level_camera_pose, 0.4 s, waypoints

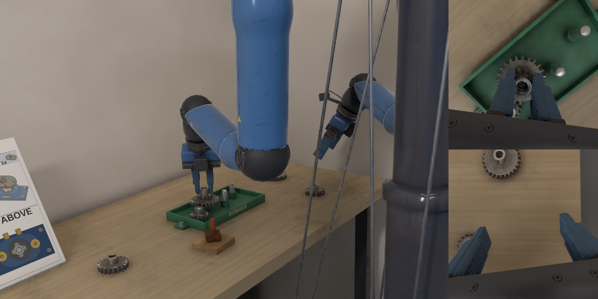R 284 391 1464, -42 86 30, 51 -5 86, 94. L -75 418 1247, 1 95 30, 100 -1 0, 24. Base. Camera 1375, -1 25 97, 100 5 0
R571598616458586530551495586094 L481605562501595530600499500024 B500500500

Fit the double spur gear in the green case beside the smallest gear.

L481609562500595530600500500000
